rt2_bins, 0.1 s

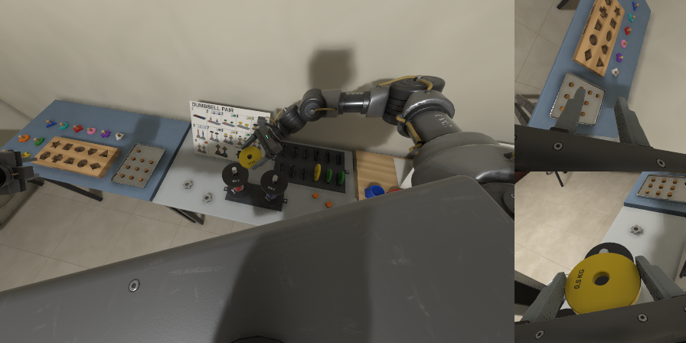R 470 -72 307, -15 78 -60, 98 18 0, 90. L 538 609 393, 65 28 -71, 76 -25 60, 40. Base. Head -14 62. Camera 113 -15 861, 46 -11 -88, -24 -97 0

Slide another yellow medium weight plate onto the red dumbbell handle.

0 127 141 124 141 132 134 70 128 128 128 128 128 128 162 128 128 128 128 128
